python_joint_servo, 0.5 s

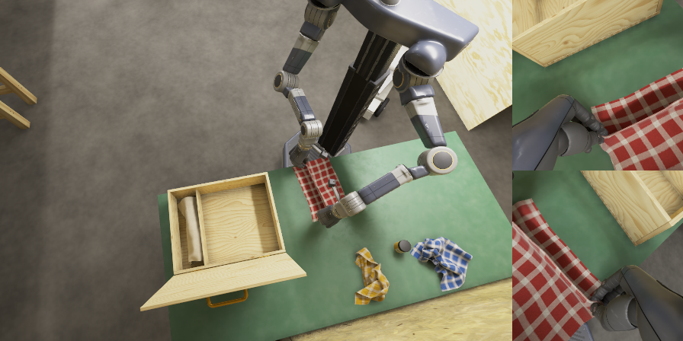R joints -10 37 -52 76 20 -91 72, 403 102 903, -42 17 -89, 89 -14 -44, 0, tips 16 49 121, 21 57 126, 3 54 124, -12 47 120, -28 52 109. L joints 55 73 -104 66 85 -60 -3, 502 329 905, -45 4 -89, -85 29 44, 0, tips 13 -49 124, 22 -52 126, 4 -53 127, -12 -43 120, -28 -49 109. Torso joints 697. Base. Camera 923 337 2060, -26 -29 -92, -73 68 0
right.servo_j([-0.181, 0.647, -0.906, 1.326, 0.352, -1.594, 1.258])
right.gripper.move(0.000)
right.move_thumb(0.016, 0.049, 0.121)
right.move_index(0.021, 0.057, 0.126)
right.move_middle(0.003, 0.054, 0.124)
right.move_ring(-0.012, 0.047, 0.120)
right.move_little(-0.028, 0.052, 0.109)
left.servo_j([0.964, 1.272, -1.807, 1.155, 1.492, -1.054, -0.060])
left.gripper.move(0.000)
left.move_thumb(0.013, -0.049, 0.124)
left.move_index(0.022, -0.052, 0.126)
left.move_middle(0.004, -0.053, 0.127)
left.move_ring(-0.012, -0.043, 0.120)
left.move_little(-0.028, -0.049, 0.109)
torso.move(0.697)
base.move(0.000, 0.000, 0.000)

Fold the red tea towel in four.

right.servo_j([-0.189, 0.690, -0.827, 1.119, 0.489, -1.531, 1.161])
right.move_thumb(0.019, 0.073, 0.107)
right.move_index(0.020, 0.038, 0.117)
right.move_middle(0.004, 0.047, 0.120)
left.servo_j([0.744, 1.234, -1.789, 0.861, 1.544, -1.155, -0.127])
left.move_thumb(0.020, -0.082, 0.105)
left.move_index(0.018, -0.028, 0.115)
left.move_middle(0.005, -0.040, 0.120)
left.move_little(-0.028, -0.050, 0.109)
